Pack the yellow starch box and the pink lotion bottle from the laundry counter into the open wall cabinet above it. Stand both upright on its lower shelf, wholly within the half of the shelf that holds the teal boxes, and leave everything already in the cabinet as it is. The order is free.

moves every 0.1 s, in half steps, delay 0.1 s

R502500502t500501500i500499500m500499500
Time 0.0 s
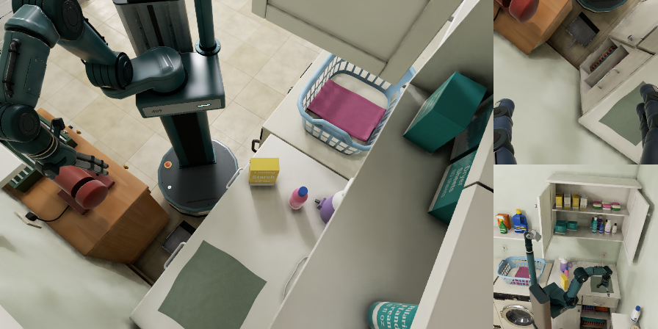C566 R400661314500600500598500519106t500437622i510562623m490562623e406596371

R510506502496500498500t500505500i500495500m500495500
R522514503490498496500
R540526507486500486500t500504500i500496500m500496500
R558540510485502472500t500504500i500496500m500496500
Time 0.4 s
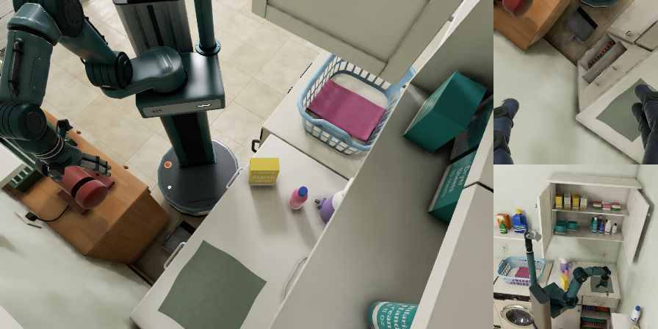C566 R405665315505600494598496519101t500442623i510557624m490557624e407595374

R576552514493510458500t500504501i500497501m500497501
R588560517508520448500t500517503i500487502m500487502
R592564517520528445500t500503501i500497501m500497501
R588560517528532447500t500514501i500489501m500489501
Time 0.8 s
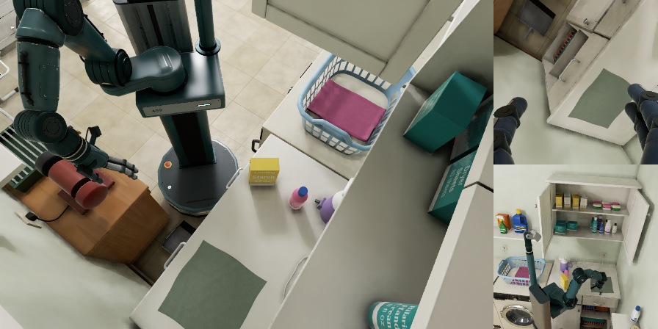C566 R423677318537593494593463505082t500452625i510549625m490549625e406596371

R583556518533534453500t500493498i500504498m500504498
R583554520535536455500i500506498m500506498
R583554522535538457500
R581552524537538459500
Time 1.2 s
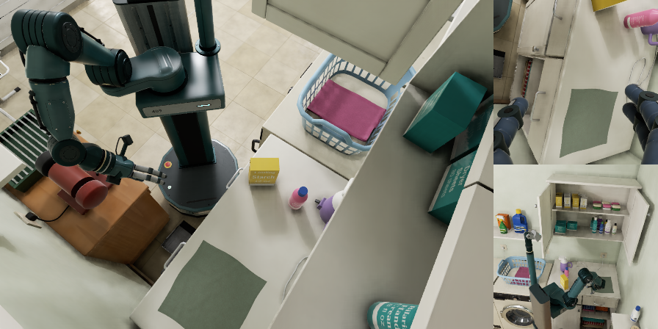C566 R441689322565576502573438470091t500447623i510552624m490552624e406602359

R581552528539536461500t500498499
R583552530541536463500
R583552532545534463500
R585552535547530465500e542580435
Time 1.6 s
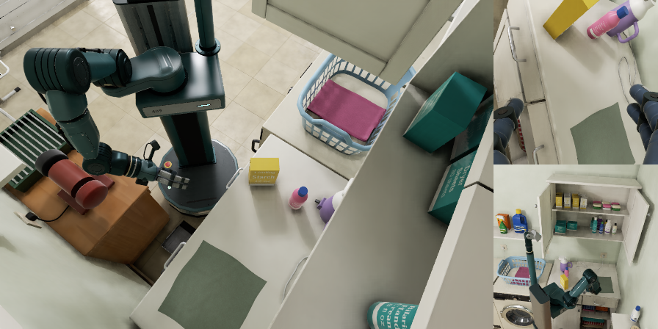C566 R459700328584555503543438435094t500445622i510554623m490554623e411614345

R587552537549528467500e554588444
R589550541551526467500
R589550543553524470500
R589550545557520472500
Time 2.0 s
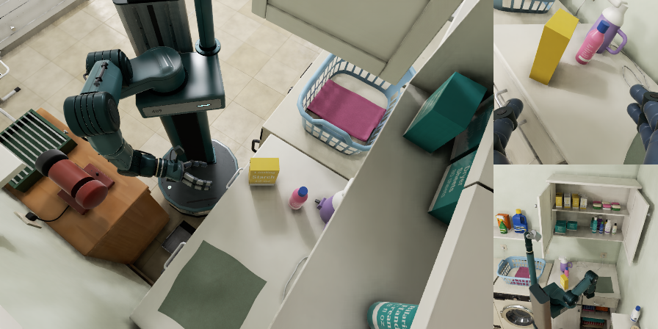C566 R478710336594533502516461409094t500445622i510554623m490554623e425634333

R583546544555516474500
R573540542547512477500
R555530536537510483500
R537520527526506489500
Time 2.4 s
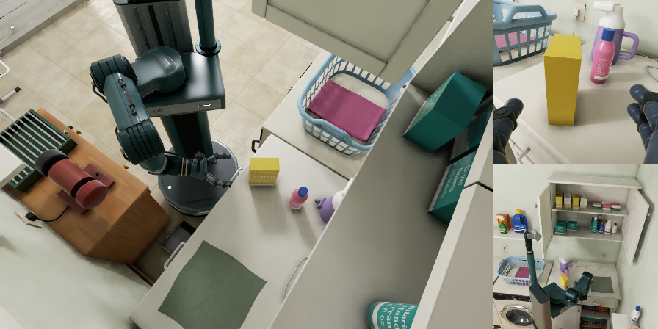C566 R494719344599517502503493400094t500445622i510554623m490554623e445653332

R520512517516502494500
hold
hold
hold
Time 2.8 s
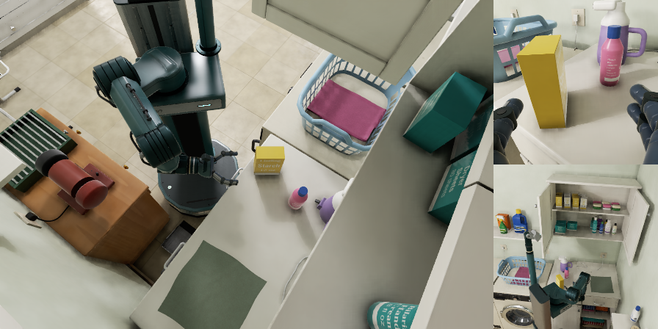C566 R496720346599514503503500400094t500445622i510554623m490554623e449657332

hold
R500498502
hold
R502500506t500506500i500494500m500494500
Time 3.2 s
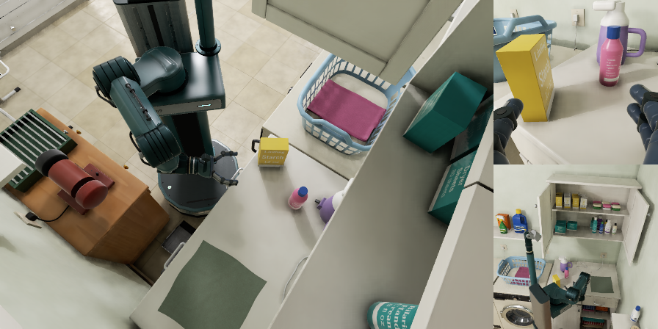C566 R496720346599514502502500400094t500445622i510554623m490554623e449657332

R506504514i500490500m500490500
R513506528t500505500i500495500m500495500
R525512545500502500500i500495500m500495500
R532516557
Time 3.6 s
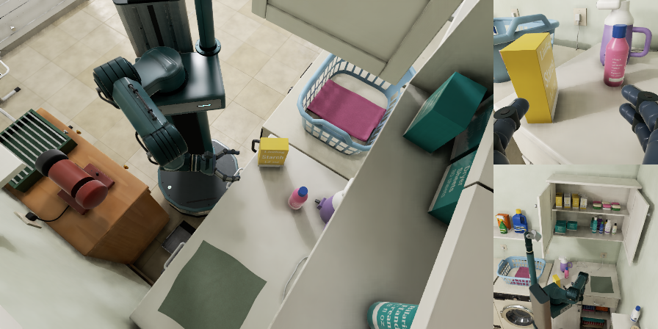C566 R500722351599514502502500400081t500451622i510546623m490546623e456659336

R538520567t500502500e582530582
R544518567t500503500e567518604
R548514555t500504500e545510599
R551510538t500504500i500496500m500496500e524500577
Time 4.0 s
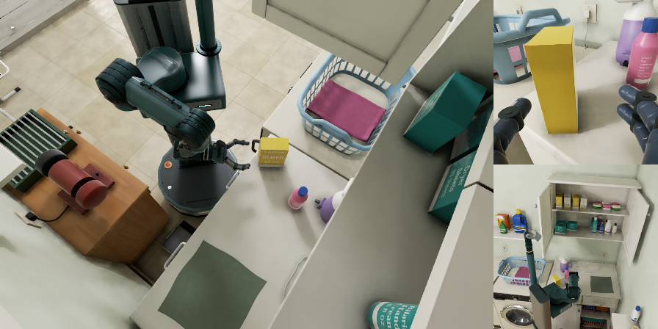C566 R510726364599514502502500400076t500454622i510544623m490544623e471664355

R552506518500502500500t500499500i500499500m500499500e513492550
R552504506t500501500
R550504499i500502500m500502500e505494520
R546504499t500501500i500501500m500501500e487494520
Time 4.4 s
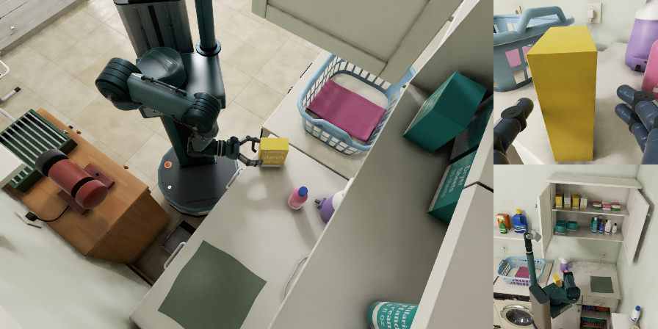C566 R521727366599514501501500400073t500455622i510543623m490543623e473663363

R534502501e483498518
R520500503e490498514
R510500502e494500506
hold
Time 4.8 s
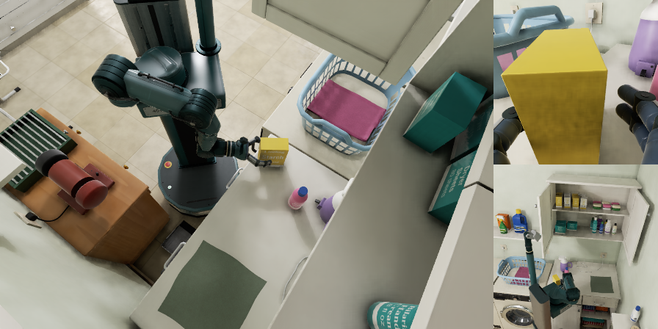C566 R527728366599514501501500400073t500455622i510543623m490543623e470662366

R498498500
hold
R494498500
R482498499
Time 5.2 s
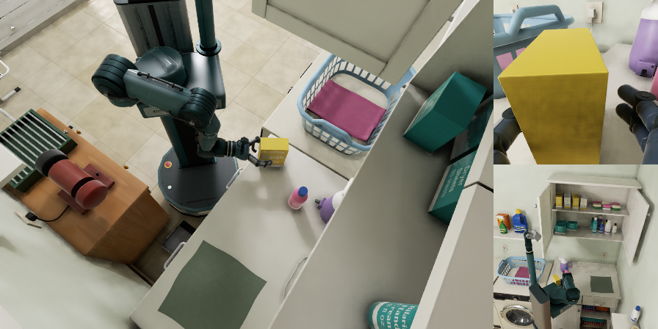C566 R527728366599514501501500400073t500455622i510543623m490543623e470662366

R466498499
R450500501
R446498502
R458498511
